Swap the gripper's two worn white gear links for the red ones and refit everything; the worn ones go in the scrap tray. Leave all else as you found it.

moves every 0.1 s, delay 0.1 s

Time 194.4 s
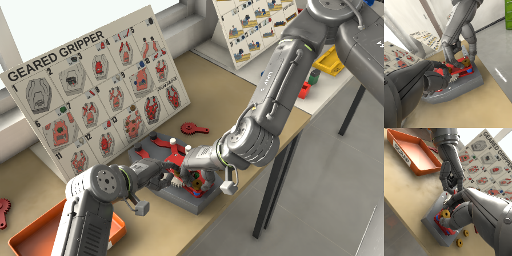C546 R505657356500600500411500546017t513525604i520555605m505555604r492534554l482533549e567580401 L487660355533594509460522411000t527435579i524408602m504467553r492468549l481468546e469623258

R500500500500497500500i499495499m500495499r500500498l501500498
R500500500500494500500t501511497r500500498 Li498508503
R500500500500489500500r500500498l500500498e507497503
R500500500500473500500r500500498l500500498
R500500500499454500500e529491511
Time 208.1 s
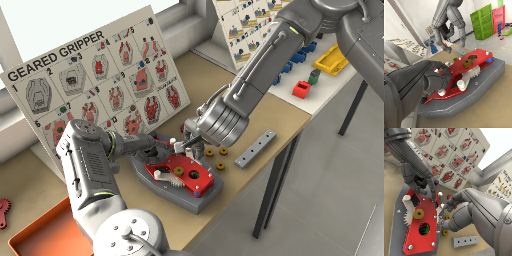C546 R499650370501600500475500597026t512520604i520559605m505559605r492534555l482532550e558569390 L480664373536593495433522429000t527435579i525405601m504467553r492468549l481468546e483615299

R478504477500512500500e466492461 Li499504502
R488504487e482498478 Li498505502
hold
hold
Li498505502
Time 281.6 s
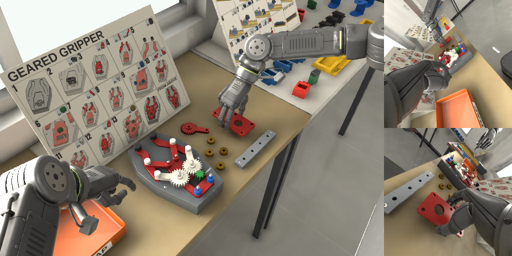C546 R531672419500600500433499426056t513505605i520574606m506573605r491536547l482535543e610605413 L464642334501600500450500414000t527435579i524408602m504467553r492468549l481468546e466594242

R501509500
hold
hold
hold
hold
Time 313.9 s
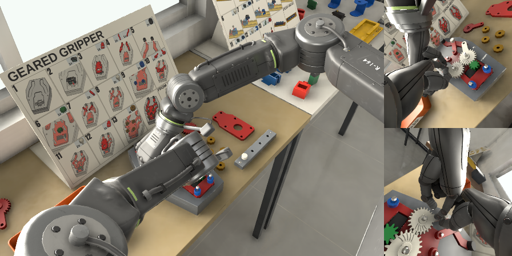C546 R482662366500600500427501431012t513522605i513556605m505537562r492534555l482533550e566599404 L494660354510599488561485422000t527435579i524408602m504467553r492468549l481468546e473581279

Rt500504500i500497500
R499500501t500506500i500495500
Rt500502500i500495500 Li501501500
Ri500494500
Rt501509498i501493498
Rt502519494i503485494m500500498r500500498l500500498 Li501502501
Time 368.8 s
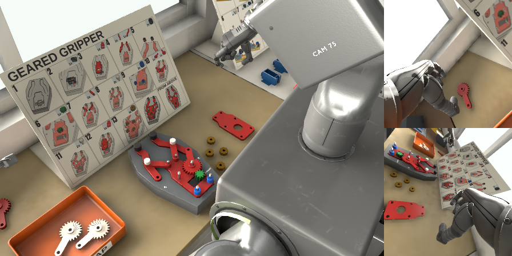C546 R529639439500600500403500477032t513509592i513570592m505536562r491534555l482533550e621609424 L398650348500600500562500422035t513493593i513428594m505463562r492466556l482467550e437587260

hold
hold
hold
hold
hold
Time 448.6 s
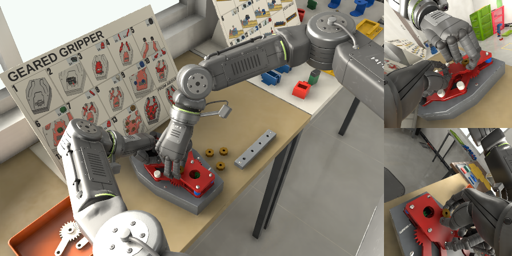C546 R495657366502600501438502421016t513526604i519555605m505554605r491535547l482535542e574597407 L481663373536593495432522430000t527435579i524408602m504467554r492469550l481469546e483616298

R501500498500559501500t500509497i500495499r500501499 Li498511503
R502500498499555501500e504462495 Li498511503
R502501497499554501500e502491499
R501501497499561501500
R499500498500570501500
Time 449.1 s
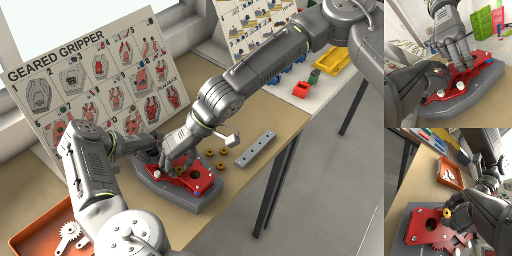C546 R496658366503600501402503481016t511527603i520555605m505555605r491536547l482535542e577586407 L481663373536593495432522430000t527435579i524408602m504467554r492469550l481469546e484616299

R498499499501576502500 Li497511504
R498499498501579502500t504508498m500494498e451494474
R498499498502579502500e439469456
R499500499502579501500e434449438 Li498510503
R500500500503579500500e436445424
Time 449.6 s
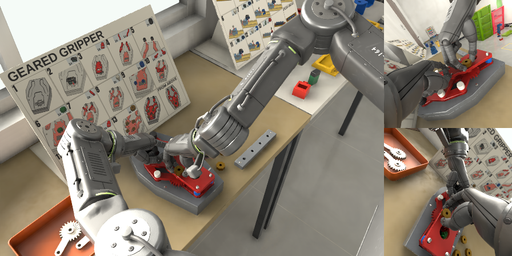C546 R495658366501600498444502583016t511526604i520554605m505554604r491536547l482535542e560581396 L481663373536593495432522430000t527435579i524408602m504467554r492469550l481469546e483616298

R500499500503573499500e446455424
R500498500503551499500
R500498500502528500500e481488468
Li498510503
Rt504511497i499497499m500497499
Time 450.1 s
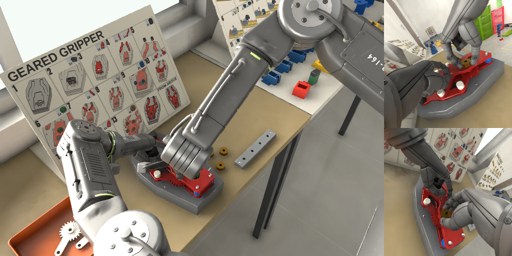C546 R495658366500600500495500600016t512525604i520554605m505553604r491536547l482535542e547569376 L481663373536593495432523430000t527435579i524408602m504467554r492469550l481469546e483616298

hold
Rt503510498
R500499500500499499500t501505499i500499499m500499499
R500499500500498499500t499500500i501500500m500500499
R500499500500495499500t500499500i500501500m500501500
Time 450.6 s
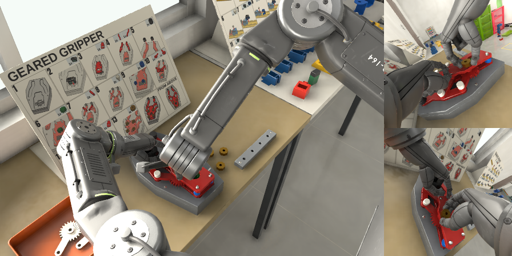C546 R495657366500600501495499600018t511523604i520554605m505554604r491536547l482535542e546569376 L481663373536593495432522430000t527435579i524408602m504467554r492469550l481469546e483616298

R500499500500490499500t500499499i500502500m500502500 Li498510502
R501499500499474500500t501499499i500503500m500502500
R501499499499453500500m500502500e525500530
R501499499499436500500t500499500e539508548 Li498510503
R502499499499427500500e549520558
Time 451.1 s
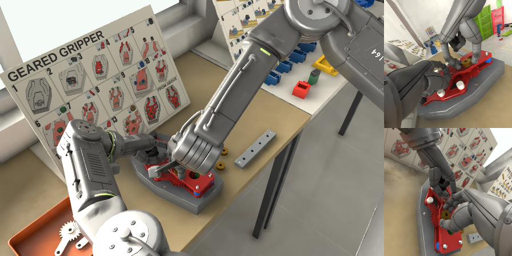C546 R495657366501600500455501589023t512521604i520557605m505557604r491536547l482535542e553568383 L481663373536593495432522430000t527435579i524408601m504467554r492469550l481469546e483616298

R502500499499423500500r500500501l500500501e556528560
R502499499499423501500t500500501m500501501r500499503l501498502e558531554
R501499500500428501500t501500501i500501501r500498506l500499504e549525540
R501499500499435502500m500501501r500500504l500499505 Li497510503
R500499500499442502500r500500502l500499504
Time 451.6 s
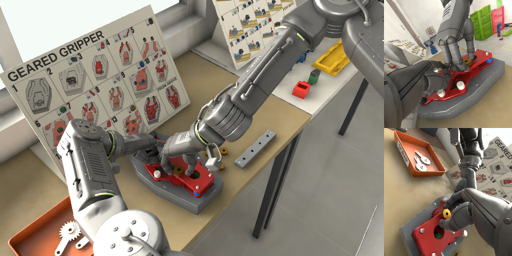C546 R495657366503600501400503508025t512521605i520558606m505558605r491534552l482534546e572577402 L481663373536593495432522430000t527435579i525408602m504467554r492469550l481469546e483615298

R499499500499448502500r500500502l501499503e510499504
R497498501499453502500e509523511
R497498501499456502500r500500502e513550519
R499498501498454501500l500500501
R501500501498445500500t500499500r500500501 Li498510504
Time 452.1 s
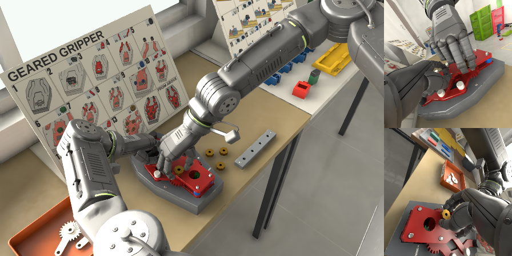C546 R495657366502600501417502444025t512521605i520558606m505558606r491535554l482533549e576586406 L481663373536593495432522430000t527435579i524408602m504467554r492469550l481469546e483616298

R501500500498435500500
R500500499498427500500r500499501e463538486
R500500498498425501500e452522477
R500499497498434501500e451505472 Li497511503e502501503
R500499496498446500500e454488470
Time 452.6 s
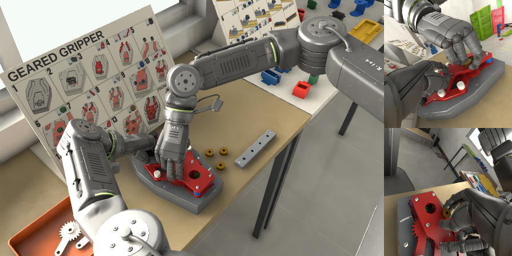C546 R495657366500600500503500400026t512520605i520558606m505558606r492534555l482533550e564600402 L481663373536593495432523430000t527435579i524408603m504467554r492469550l481469546e483616298

R501500496499455499500e455465464
R500500498500462500500e454448455 Li497510502
R499499501501474500500e465454460
R498498503t499501500 Li497508502
hold
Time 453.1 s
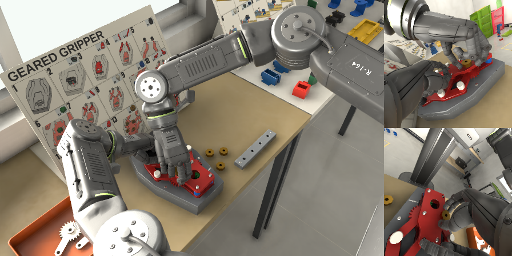C546 R495657365501600499543499410026t513519605i520558606m505558606r492534555l482533550e549586388 L481663373536593495432523430000t527435579i524408602m504467554r492469550l481469546e483616298

R501499502
hold
Li498509503
Rt500502500i500498500m500499500
R501500500501501500500
R501500500500502501500t501507499i499496499m500497499r500500499
R501500500500506501500t500503500i500496500m500497500r500500501e505505507
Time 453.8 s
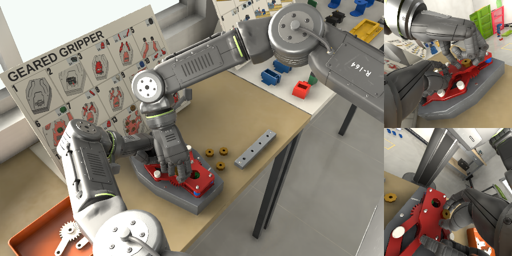C546 R495657366501600500543500410023t513521605i520556606m505557605r492534555l482533550e549585387 L481663373536593495432522430000t527435579i524407602m504467554r492469550l481469546e483616298

R501500499500509500500t500503499i500497499m500498499r500500501e508508510
R501500499500524500500t500506498i499496499m500497499r500500499l500500499e521513523
R501501500501545500500t501512496i499495498m500496498r500500497l501500498e538517536
R501500500501563500500e554519544
R501499500500573501500i499494499m500497499r500500498l501501498
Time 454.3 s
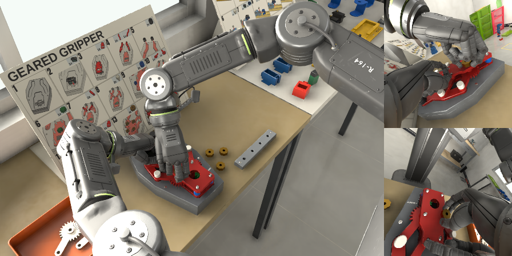C546 R495658366501600502503502400016t511525604i520554605m505554604r492534553l482533548e559589398 L481663373536593495432522430000t527435579i524408602m504467554r492469550l481469546e483616298

R500499500500577501500t503510498r500500498l501500498e552491528
R500499499499578502500r500500498l500500498
R500499498498567502500t503509498i499493498m500496499r500500498l500500498e515446492
R500498498498549503500
R500498498498532502500r500500498l500500498
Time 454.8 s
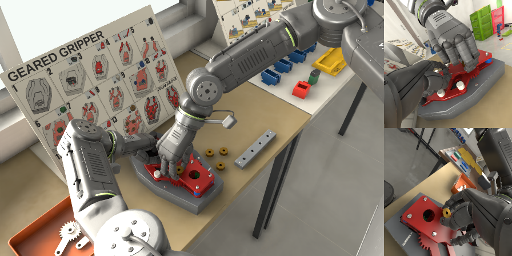C546 R495658366501600501423502436016t513525604i520554605m505553604r492533551l482533546e572576401 L481663373536593495432522430000t527435579i524408602m504467554r492469550l481469546e483616298

R500499499500524501500e485459472
R501499499500521500500e486469475
R501499499500520499500t503511497m500499499r500501498l500501499e490480482
R501499499500519499500e497493494
R501500498500520500500
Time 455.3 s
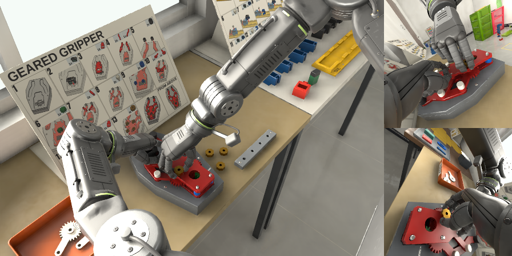C546 R495658366501600500406501466016t512525604i521554605m505553604r492534548l482534544e568564393 L481663373536593495432522430000t527435579i524408602m504467554r492469550l481469546e483616298

R501501497501531500500e514537528
R500500499501548501500e512553532
R499499501501564501500t505510497m500496499r500501499l500501499
R498498502501574502500
R498499501501578501500e456510477
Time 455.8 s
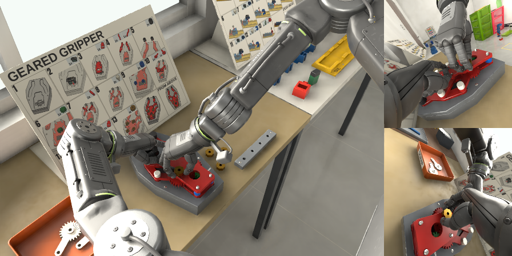C546 R495658365502600500402502521016t513526604i521554605m505554604r492535547l482535543e569578401 L481663373536593495432522430000t527435579i524408602m504467554r492469550l481469546e483616298

R499499500502579501500e444485455
R500499500502579500500e442473441
R501499500503578499500e444467428
R501499500502564499500e458474437
R501498500502541500500
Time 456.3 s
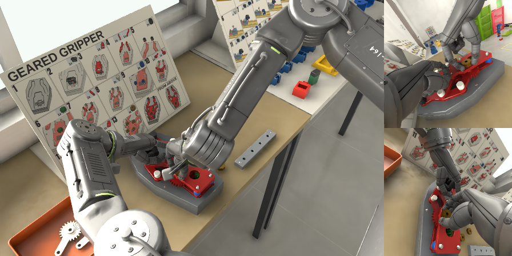C546 R495658366500600499480501598016t514524604i521553605m505553604r492535547l482535542e549570380 L481663373536593495432522430000t527435579i524408602m504467554r492469550l481469546e484616299

hold
hold
Rt501509498i498496499m501498500r499501500
Rt500507499m501499500
Rt500505499i499497499
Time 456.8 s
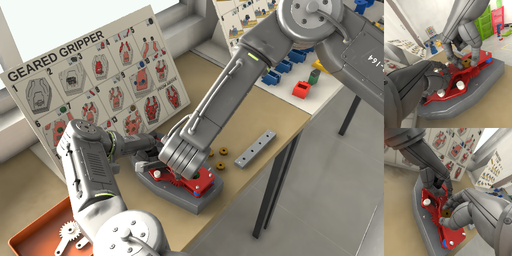C546 R495658366500600500497500600017t514524604i520553605m505554605r491536547l482535542e546568375 L481663373536593495432522430000t527435579i524408602m504467554r492469550l481469546e483616298

R501499500500498499500t500502499i500499499m499499499r501500500
R501499500500496500500t501500500i501500500m499500500r501499500
R501499500500493500500t501499500i501501500m499501500
R501499500500485500500t500499500i500502500m500502500
R500499500500466500500t500498500i500502500m500503500
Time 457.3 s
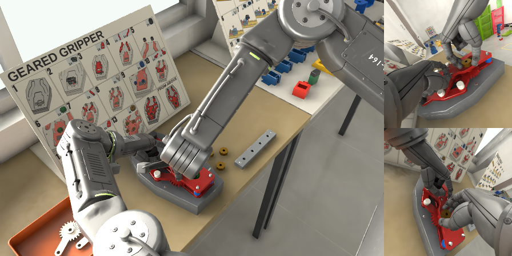C546 R495657366500600500490500599020t514522605i521555605m504555605r492535547l482535542e547567375 L481663373536593495432522430000t527435579i524408602m504467554r492469550l481469546e483616298

R501500500500446500500i500502500e530506540
R501499499499431500500e543515555
R502499499499425500500i500502500r500500501l500500501e554530566
R502499500499423501500t499500500m501501500r500499505l500499502e559532561
R502499500500424501500t499499500r500499504l501498505e555533550 Li498510502
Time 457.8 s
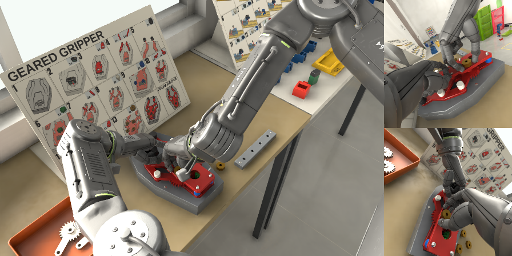C546 R495658366502600500412502547024t514521605i521558605m505557605r492534550l482534544e562573394 L481663373536593495432522430000t527435579i524408602m504467554r492469550l481469546e483616298

R501499501500429502500l500499503e546524535
R501499500499435502500m500501500r499500502
R500499501499442502500i499500500l500500501e516501508 Li497510503
R498498501499448502500r500500502e512515510 Li497511503
R497498501499452502500r500500502l500500501e512541516
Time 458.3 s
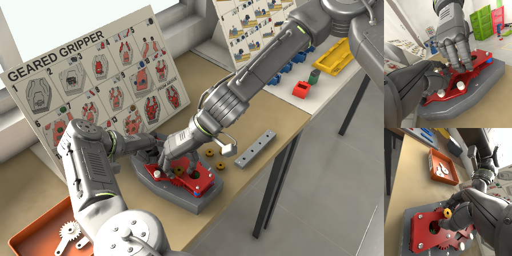C546 R495658366502600502407502464026t513520605i520558605m505559605r492534553l482533547e575578403 L481663373536593495432522430000t527435579i524408601m504467554r492469550l481469546e483616298

R498498500498453502500l500500501
R500499500498445500500r500500502l500500501
R500500500498435500500l500500501
R500500499498427500500l500500501e466542488 Li497511504
R500500498498424501500
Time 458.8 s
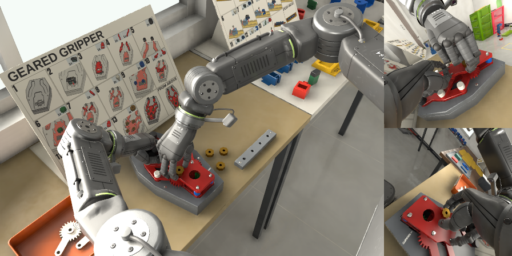C546 R495658366501600502463502407026t513520605i520559605m505559605r492534555l481533549e572598406 L481663373536593495432522430000t527435579i524408602m504467554r492469550l481469546e483616298

R500499497498432501500l501499502e452511474 Li497510504
R500500497498443500500e454492471 Li498509503e502501502
R501500497499453499500e453465465
R501500498500460499500e453447456
R500499501501472500500t499500500e464452461
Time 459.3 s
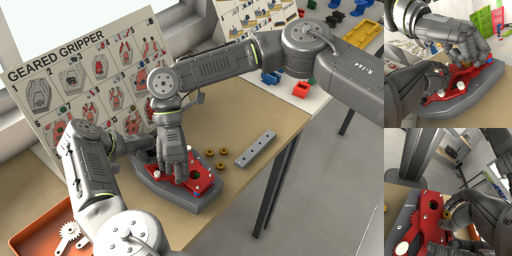C546 R495658365501600498536498407027t515519605i520558605m505559605r492534555l482532550e555593395 L481663373536593495432523430000t527435579i524409603m504467554r492469550l481469546e483616298

R498499503502485501500t498501500
Li498508502
R500499502
hold
hold
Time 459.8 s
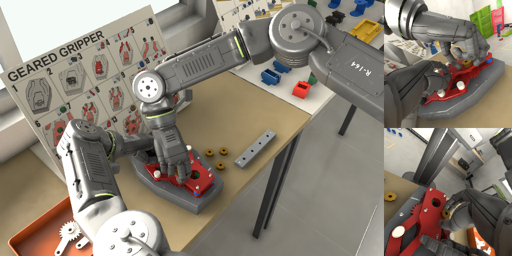C546 R495658366500600500544500410026t512520605i520558605m505559605r492534555l482532550e549586388 L481663373536593495432523430000t527435579i524408602m504467554r492469550l481469546e483616298

hold
hold
R502500500 Li497508503
hold
hold
Li497508502
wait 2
R500500500500501500500t500505500i500495500m500496500
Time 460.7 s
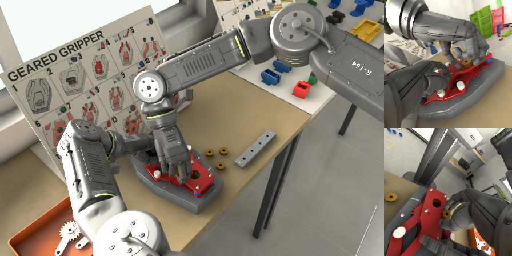C546 R495658366500600500543500410025t512520605i520558605m505558605r492534555l482532550e550585388 L481663373536593495432522430000t527435579i524408602m504467554r492469550l481469546e483616298

R500500500500503500500
R500500500500507500500m500496500e506507507
R501500500500514500500t501503499i500499500m500499500l500500499e512510514
R501500500500532500500t501507498i500497499m500498499r500500498l500500498e527516528
R501500500500552500500t501510497i499496498m500497498l501500498e544520539 Li498508503
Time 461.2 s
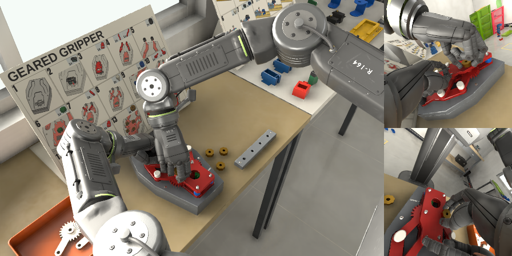C546 R495658366501600501530500405018t513525604i520555605m505556605r492534555l482532549e553588392 L481663373536593495432522430000t527435579i524408602m504467554r492469550l481469546e483616298

R501500500500568500500i499496498m500496498r500500497l501500498e556516542
R500499500500575501500i499496499l501500498
R500499500500577502500r500500498l500500498
R499499499499574502500r500500498l500500498
R500499499498559502500i499494499r500500498l500500498
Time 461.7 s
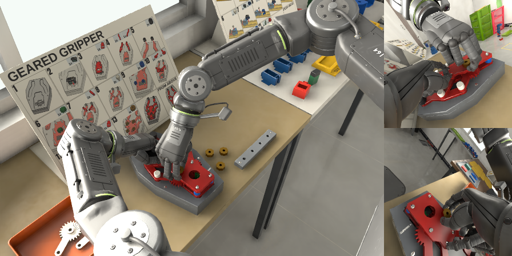C546 R495658366502600503437503422016t512527604i520555605m505555604r492534551l483533546e572584404 L481663373536593495432522430000t527435579i524408602m504467554r492469550l481469546e483616298

R501498498498542502500
R501499498499528501500t502509497i499493498r500500498l500501498
R500499499500523501500e485460473 Li499508502
R501499500500520500500t504510497m500497499r500501498e486470476
R501499499500520500500e492482485
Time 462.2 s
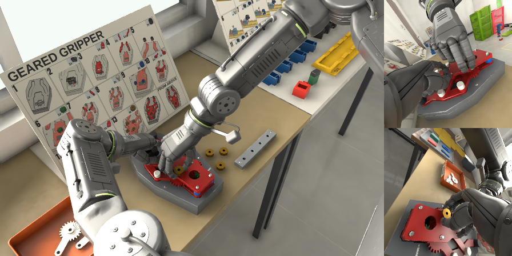C546 R495658366500600501408501462015t512526604i520555605m505553604r492534548l482533544e569566395 L481663373536593495432522430000t527435579i524408602m504467554r492469550l481469546e483616298

R501499499500519500500t503506499i499495499m500499500l500501499
R501500498500522500500r499501499
R500500498500536500500t503507499e515544531
R500500499500553500500t503509498i498493498m500497499r500501499l500501500e507552528
R499499501501568501500t505510498r500501499
